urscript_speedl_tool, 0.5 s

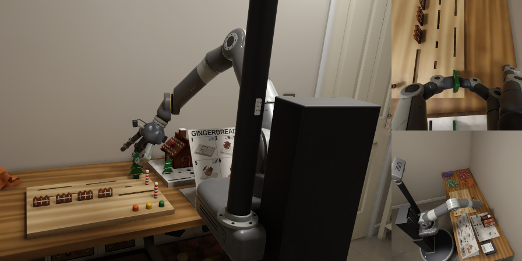R -209 498 1281, -48 86 -16, -41 -6 91, 2, tips 0 -15 157, 30 107 171, 0 10 160, -30 104 172. Base. Camera 594, 2 26 96, 100 -7 0

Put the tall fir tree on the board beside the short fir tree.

speedl(in_tool([0.002, 0.003, -0.083, -0.03, 0.00, 0.05]), a=5)
rq_move(255)
set_thumb([0.000, 0.000, 0.000])
set_index([0.000, -0.008, 0.004])
set_middle([0.000, 0.000, 0.000])
set_ring([0.000, -0.014, 0.004])
set_base([0.000, 0.000, 0.000])
